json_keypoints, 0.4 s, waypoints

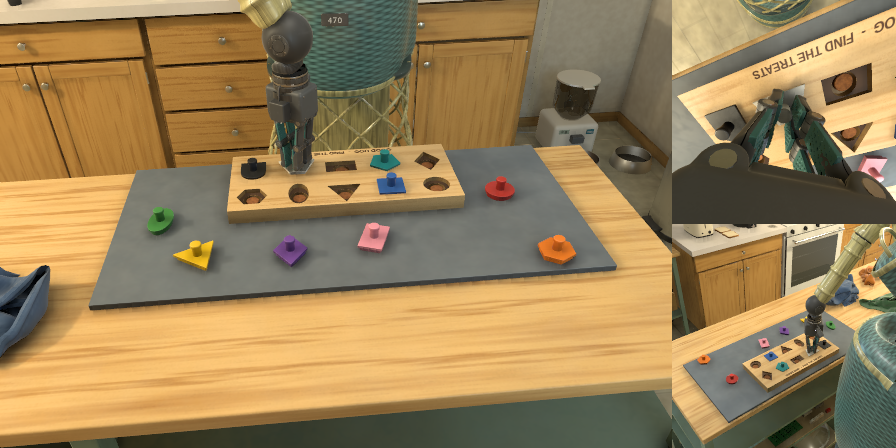R 534 -69 72, 0 0 -100, 50 87 0, 14. Base. Camera 1520 51 645, -80 -4 -60, -3 100 -2
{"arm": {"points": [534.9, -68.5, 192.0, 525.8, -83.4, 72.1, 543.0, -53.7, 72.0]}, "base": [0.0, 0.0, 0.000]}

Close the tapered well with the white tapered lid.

{"arm": {"points": [535.3, -68.8, 187.3, 527.2, -82.0, 67.3, 542.4, -55.7, 67.3]}, "base": [0.1, 0.0, 0.000]}
